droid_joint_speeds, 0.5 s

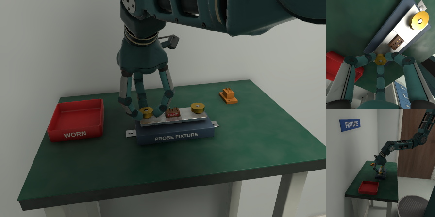R joints -57 12 77 -14 -51 -158, 332 350 58, 0 0 -100, -77 -64 0, 26, tips 0 -21 152, 19 11 153, -18 11 152. Torso joints 823. Base. Camera -102 129 326, 81 34 -48, 37 -93 -4

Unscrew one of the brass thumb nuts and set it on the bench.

[-0.22, 0.32, -0.48, -0.86, -0.92, 2.10, 0.73, 0.000, -0.015, 0.001, 0.012, 0.009, 0.001, -0.013, 0.009, 0.001, 0.000, 0.000, 0.000, 0.000]
